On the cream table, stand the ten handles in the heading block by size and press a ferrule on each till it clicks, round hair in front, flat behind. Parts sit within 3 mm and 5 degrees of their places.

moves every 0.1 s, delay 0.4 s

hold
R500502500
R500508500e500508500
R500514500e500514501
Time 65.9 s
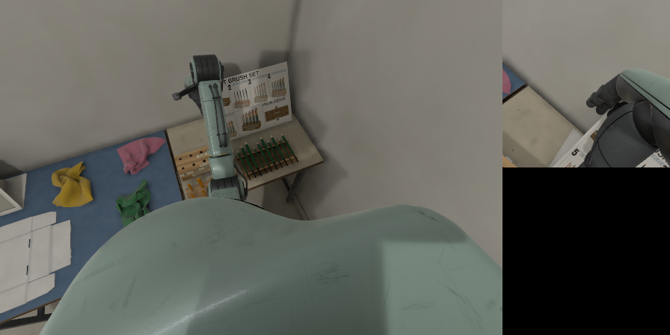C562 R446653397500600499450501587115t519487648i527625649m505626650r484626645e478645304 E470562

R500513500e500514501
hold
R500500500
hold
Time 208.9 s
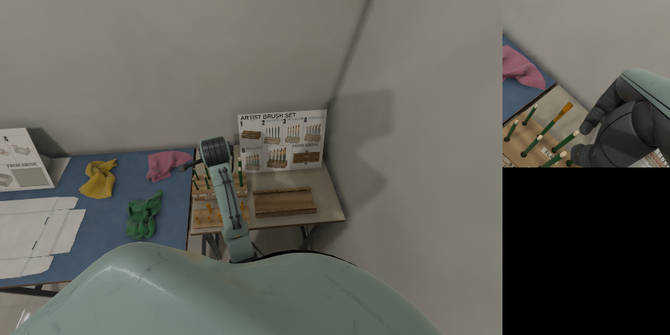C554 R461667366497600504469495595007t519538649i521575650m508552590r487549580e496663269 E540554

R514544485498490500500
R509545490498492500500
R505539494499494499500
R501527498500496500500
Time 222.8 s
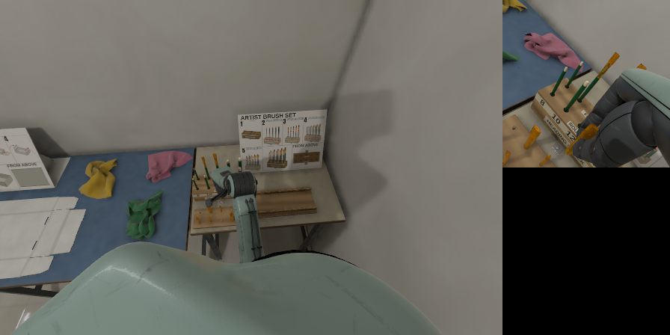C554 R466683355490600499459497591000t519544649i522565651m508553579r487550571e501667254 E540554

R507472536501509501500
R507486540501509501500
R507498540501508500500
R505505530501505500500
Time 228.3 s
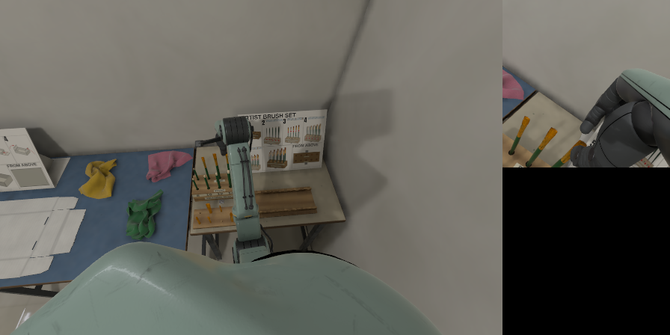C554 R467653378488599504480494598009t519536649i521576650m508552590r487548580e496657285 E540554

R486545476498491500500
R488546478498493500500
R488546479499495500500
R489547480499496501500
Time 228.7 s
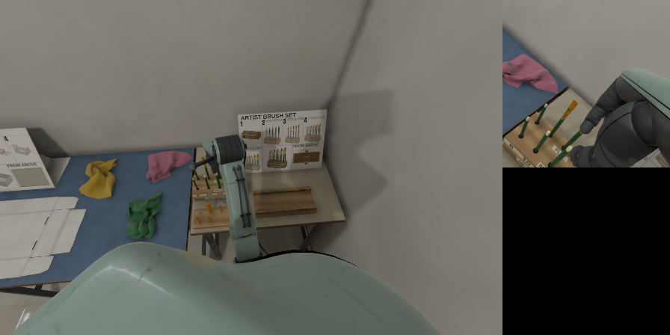C554 R458667363489599498463498593009t519536649i521576650m508552590r487548580e496663271 E540554

R490546482499497501500
R492539485500498500500
R495527490
R497515494
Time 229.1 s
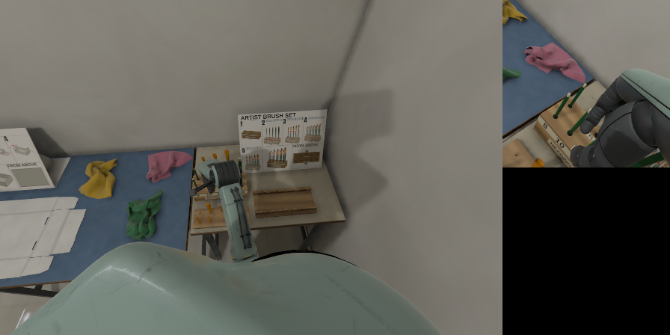C554 R453687354489599495455500589009t519536649i521576650m508552590r487548580e499666256 E540554

R499506498
R500501500
hold
hold
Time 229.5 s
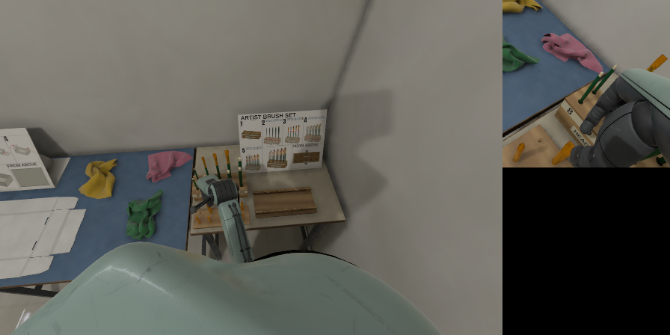C554 R450700349490599495454500589009t519536649i521576650m508552590r487548580e501667249 E540554

R500505500
R500511500
R500519500
R500524500
R500525499
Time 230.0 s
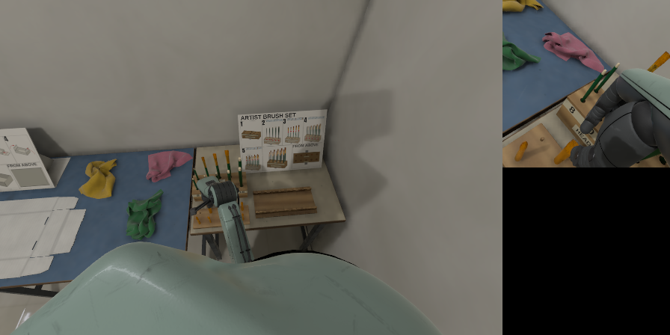C554 R450701349489599495454500589009t519536649i521576650m508552590r487548580e501667248 E540554

R500521500
R500515500
R501510500
hold
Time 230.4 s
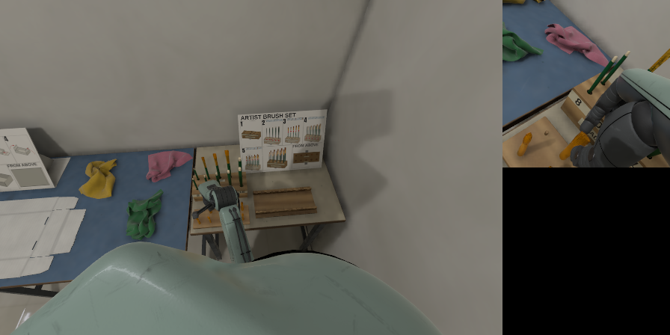C554 R450711349489599494454500589009t519536649i521576650m508552590r487548580e502667247 E540554

R500501500
hold
Rt500503500i500497500
Rt500505500i500495500
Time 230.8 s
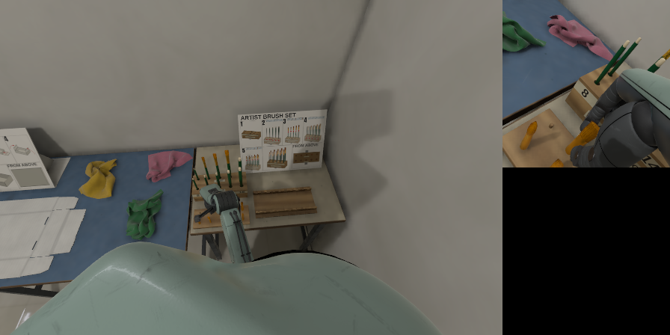C554 R450716349489599495454500589009t519536649i521576650m508552590r487548580e502667246 E540554

hold
Rt500504500i500495500
Rt500504500i500495500
Rt500504500i501495500
Rt500505500i501494500
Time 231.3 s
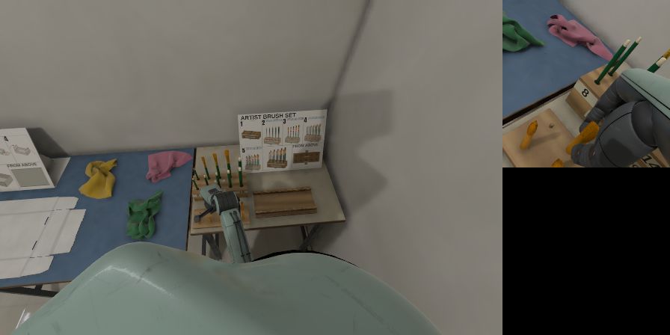C554 R450716349489599495454500589003t519540649i521572650m508552590r487548580e502667246 E540554

Rt501503499i501496499m500500499r500500499
Rt501505498i501494498m500500496r500500497
Rr500500496
Rt501509498i501493498m500500496r500500496
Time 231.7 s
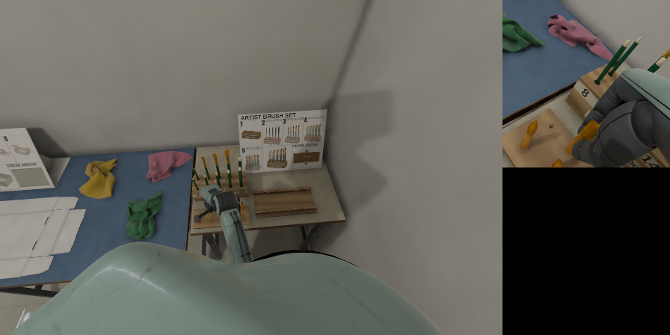C554 R450716349489599495454500589000t519543649i522568651m508552590r487548580e502667246 E540554

Rm500500496r500500497
Rm500500496r500500497
Rt502507498m500500496r500501497
hold
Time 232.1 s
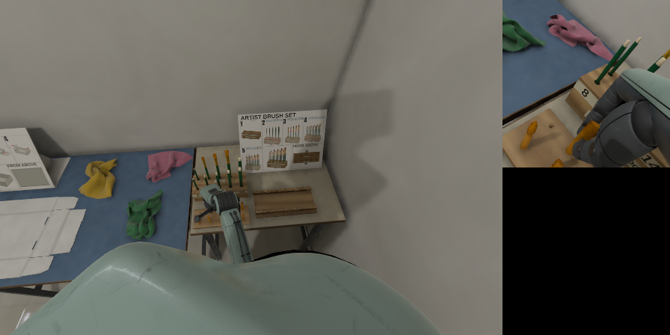C554 R450716349489599495454500589000t519543649i522567651m508552585r487549576e502667246 E540554

R500496500
R500489500i501492498m500501499r500501498
R503478501
R508468504500502501500
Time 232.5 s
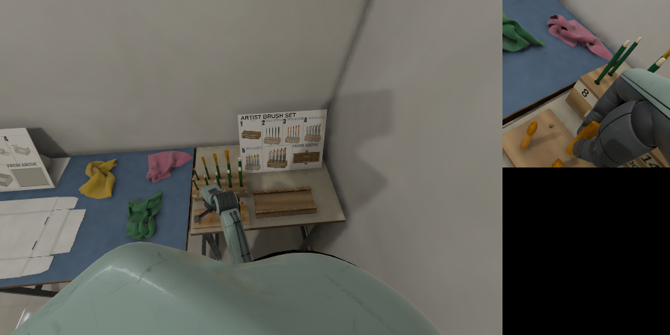C554 R450716349489599495454500589000t519544649i522567651m508553580r487549572e502667246 E540554

R514461508500504501500
R519458511500505500500
R522458513501507500500
R523457514501507500500
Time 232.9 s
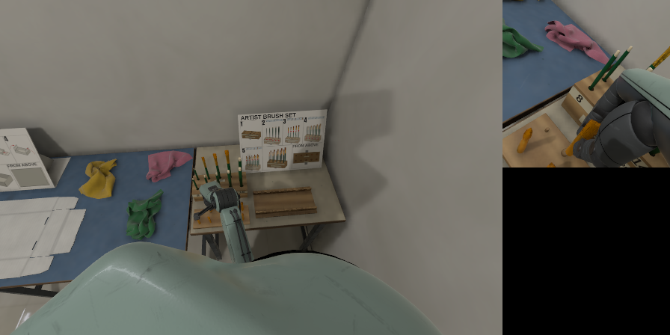C554 R452707350489599495455499589000t518544649i522566651m508553579r487550570e502667247 E540554

R523457513500507500500
R523456514500507501500t504507498
R524458516501507500500
R524461521501506500500
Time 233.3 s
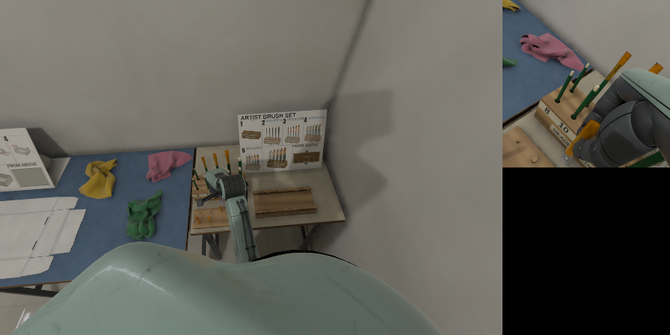C554 R461688355488599498464497593000t518544649i522566651m508553579r487550570e501667253 E540554

R524467528500506500500
R524475535500506500500
R522484540500505500500
R519491543501503500500
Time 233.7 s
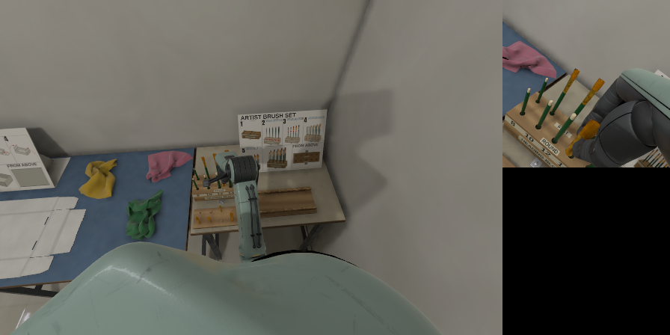C554 R471670363486599501474495596000t519544649i522566651m508553579r487550570e501665265 E540554

R515496538501502500500
R511499526501502500500
R505500514
R502500505
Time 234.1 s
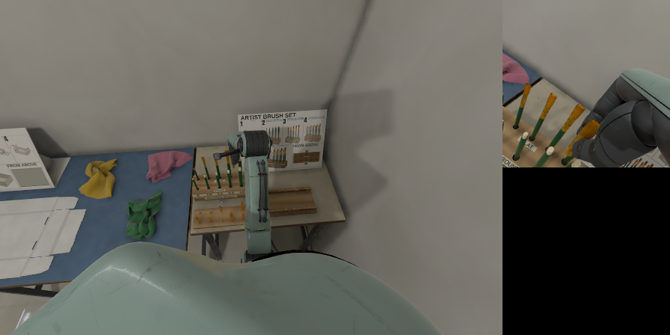C554 R481662380486599502480495598000t519544649i522566651m508553579r487550570e502659281 E540554

R500500501
hold
hold
R501503500501500500500
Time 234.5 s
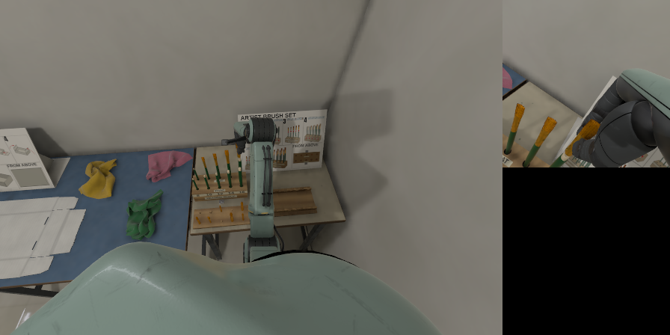C554 R484661387486599502482495598000t519544649i522566651m508553579r487550570e503657287 E540554

R501507500
R501509500501500500500
R501508500501500500500
R501507500
R500506500
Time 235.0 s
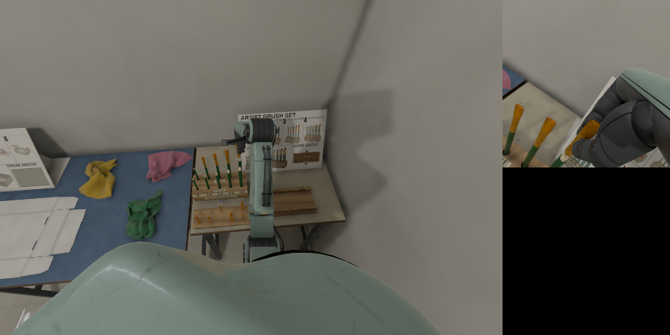C554 R484663388486599503482494598000t519544649i522566651m508553579r487550570e503657285 E540554

R500504500
hold
hold
hold
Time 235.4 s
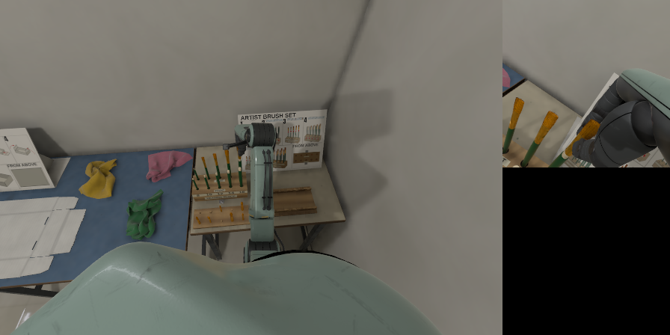C554 R484666388486599504482493598000t519544649i522566651m508553579r487550570e503658283 E540554

R500502500
R499504499
R499505499
R500505500501500500500
R500504500
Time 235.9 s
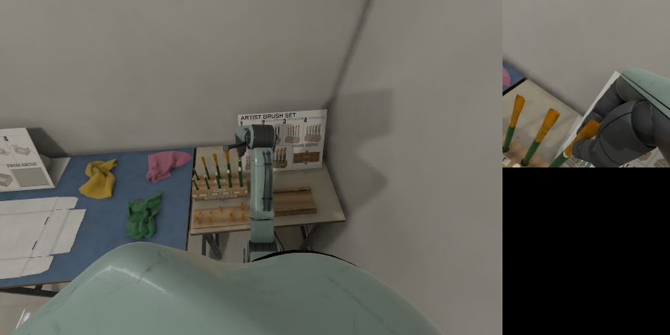C554 R484667388486599504482493598000t520544649i522566651m508553579r487550570e503658283 E540554

R500503499
hold
R500502500
hold
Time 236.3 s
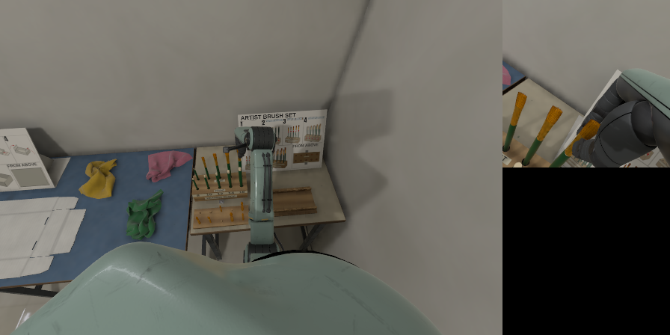C554 R484669388486599505482492598000t520544649i522566651m508553579r487550570e503659282 E540554

hold
Rt502506499i500495498
Rt501502500i500498500
Rt500499500i500501500
hold
Ri500500499
Rt500499500i500501500
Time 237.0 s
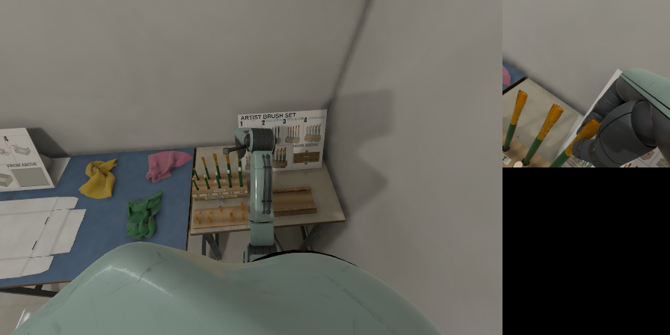C554 R484669388486599505482492598000t519544649i522567651m508553579r487550570e503659281 E540554

Rt500497500i500503500
Rt500493499i499509499m500500502r500499503
Rt500493499m500501504r500499506
Rt500496500m500502505r500499507
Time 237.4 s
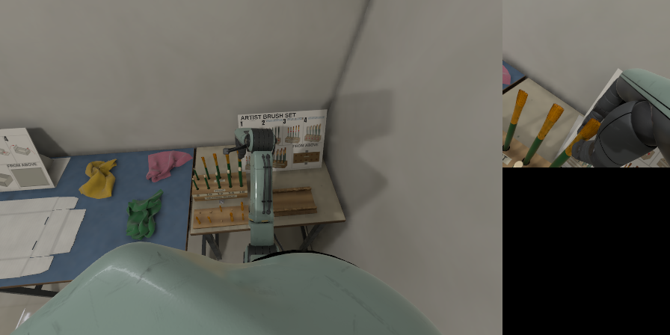C554 R484670388486599505482492598000t519542649i522568651m508553579r487550570e503659281 E540554

R500498500t500500501i499502500m500499506r500499505
R500491500t500501500r500499503
R501483500i500499500m499498504r500500502
R501471500
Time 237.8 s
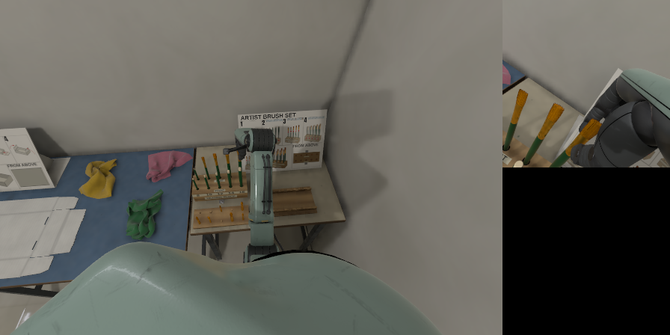C554 R484670388486599505482492598011t519535648i521576650m508554582r487549575e503659281 E540554

R499461499t500502500m500500502r500500501
R496461495499501500500t500501500i500499500
R493470488t500503499i500496499m500500499r500500499
R487496478499502498500t500500501i500499500m500500501r500500501
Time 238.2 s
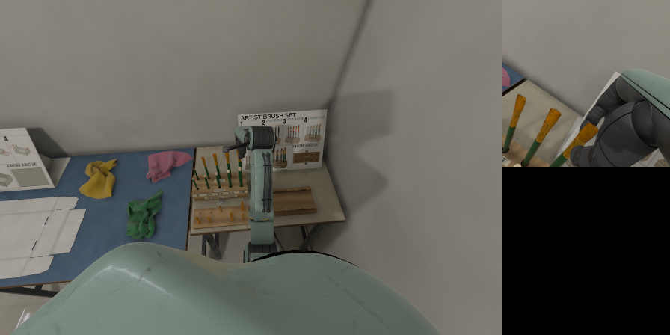C554 R484665388486599505482492598010t519536648i521577650m508552588r487549579e503658285 E540554

R482522470499503497500t500499500
R480535467499503497500t500502500i500498500m500500499r500500499
R480538468499503497500t500501500i500500501m499500500r500500499
R481538469499503498500i500499500
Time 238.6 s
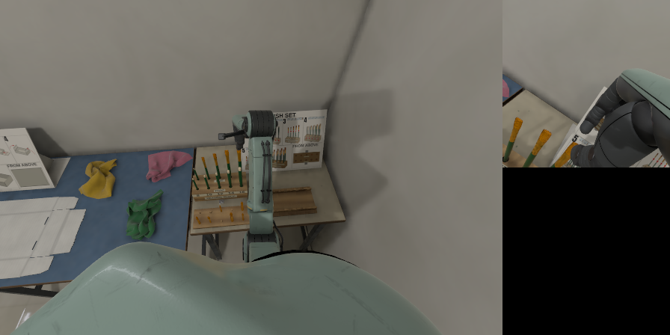C554 R482650384486599505484492598006t519538648i521574650m508552589r487549579e501656287 E540554

R482538469498503498500t501505499i501495499m500500499r500500499
R482538469498503498500t500501500i500498500m501500500r500500501
R482539470499503497500
R483541473499504497500m500500501
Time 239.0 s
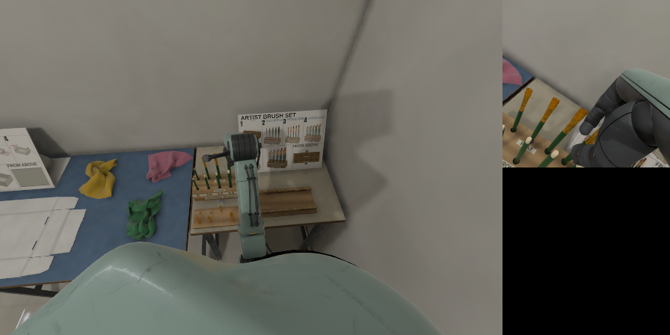C554 R474665370491599504488494599006t519539648i521574650m508552589r487548579e499664268 E540554

R486544477499505497500i500501500
R490547484498505496500
R493546490498506495500
R496535496499505496500
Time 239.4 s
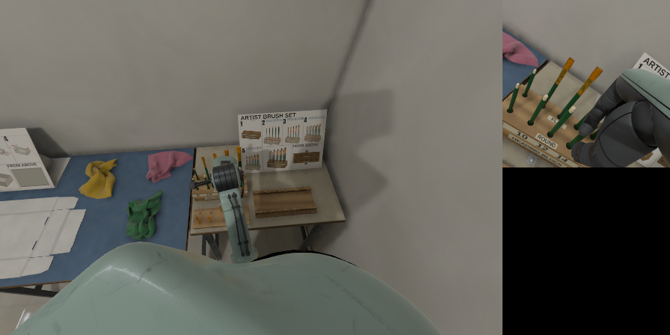C554 R466683356495600503493497600003t520540648i521572650m508552589r487548580e500667251 E540554

R498523499499503498500
R500511499
hold
hold
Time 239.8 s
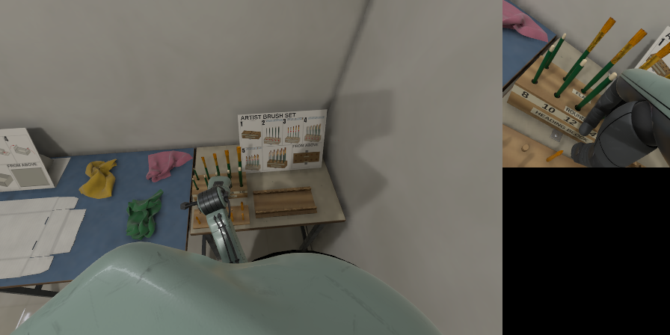C554 R462702350502600500502499600004t520540649i521573650m508552590r487548580e502667245 E540554

hold
R500506500
R500513500
R500519500
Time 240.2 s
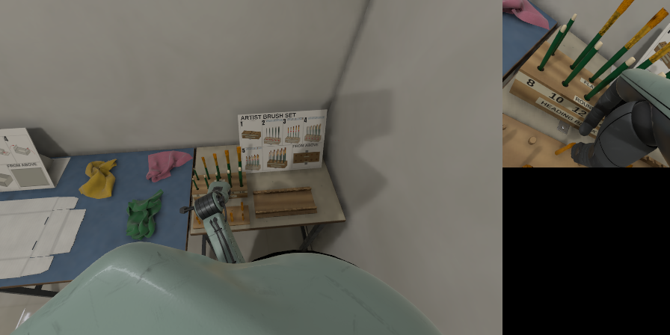C554 R462707350503600500504500600004t519540649i521573650m508552590r487548580e502667244 E540554

R500522500
R500518500
R500511500
R500505500
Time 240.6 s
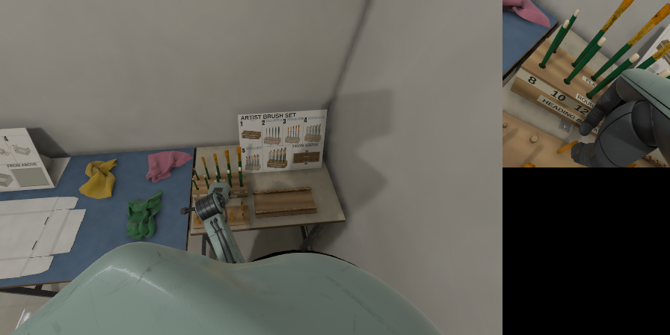C554 R462710350503600500504500600004t519540649i521573650m508552590r487548580e502667244 E540554

hold
hold
Rt500502500i500498500
Rt500505500i501495500
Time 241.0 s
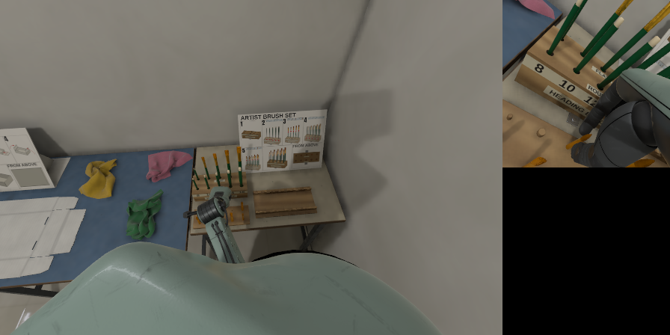C554 R462717350503600500504500600004t519540649i521573650m508552590r487548580e503667243 E540554

Ri501495500
Rt500505500i501494500
Rt500504500i500495500
Rt500500499i500498500
Rt500504498i500496498m500500498r500500499
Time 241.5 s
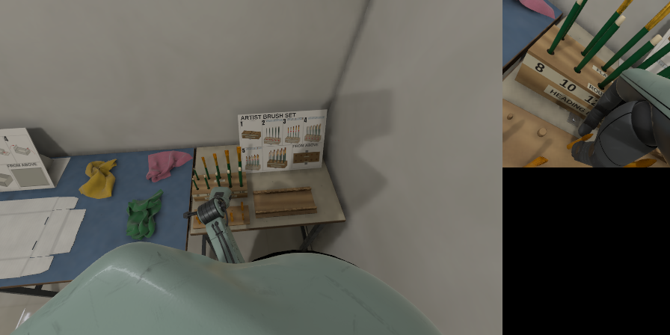C554 R462717350503600500504500600000t520544649i522569650m508552590r487548580e503667243 E540554

Rt501506498i501495498m500499496r500500496
Ri501495498
Rm500500496r500500496
Rm500500496r500500497
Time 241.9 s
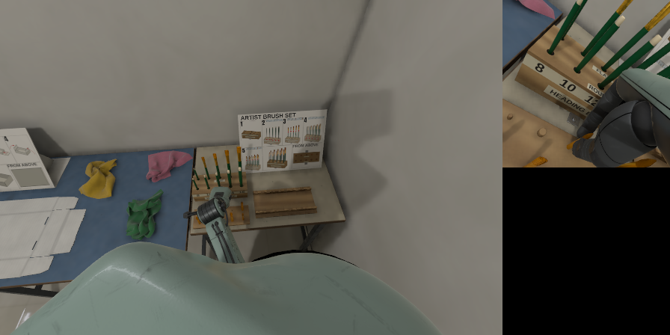C554 R462717350503600500504500600000t519544648i522566651m508552589r487548580e503667243 E540554

Rm500500496r500500497
Rm500500496r500501497
R500499500
R500493500
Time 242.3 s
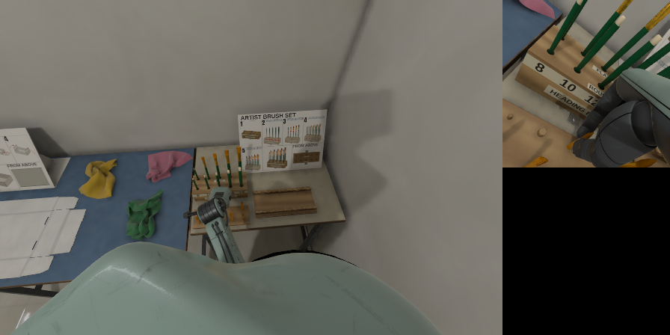C554 R462717350503600500504500600000t520545648i522566650m508552584r487549574e503667243 E540554

R499485501m500501499r500501498
R496475503501501500500
R491467506
R485462511501502500500
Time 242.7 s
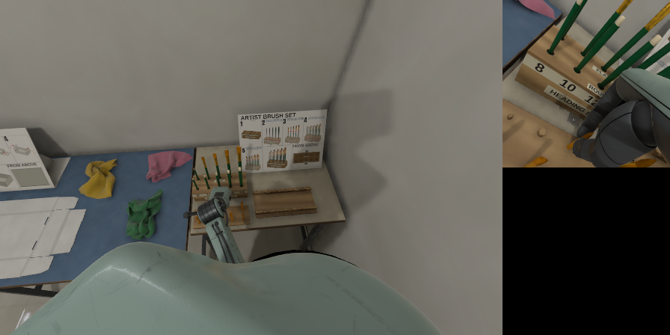C554 R462716350503600500504500600000t519545648i522566650m508552580r487550572e503667243 E540554

R481460515501504500500
R479460516501504499500
R478460516501503500500
R477461517501503500500
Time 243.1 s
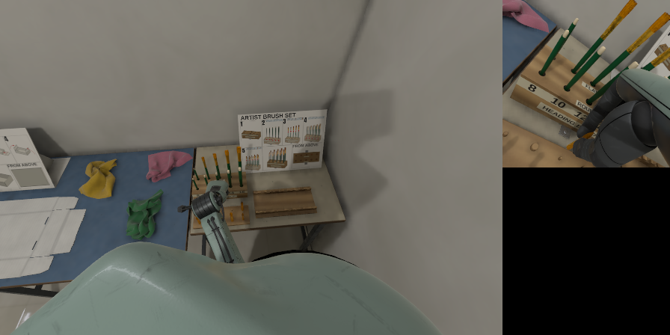C554 R458702353503600502506498600000t519545648i522566650m508553579r487550570e500667248 E540554

R475463518501504500500
R473469520501504500500
R472476521501503500500
R477486517501502500500
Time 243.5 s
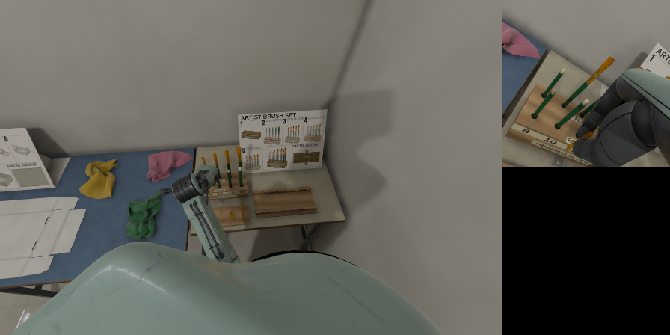C554 R448685360503600504511496599000t519545648i522566650m508553579r487550570e490665262 E540554

R484495511501501500500
R493499505
hold
hold
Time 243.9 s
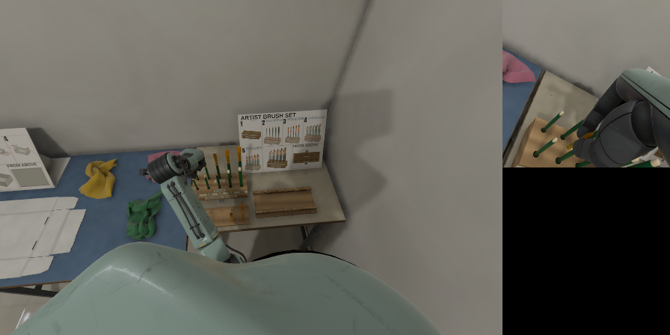C554 R437674368504600505516495599000t519545648i522566650m508553579r487550570e480659273 E540554

hold
R500505499
R499509499
R499509499499500500500
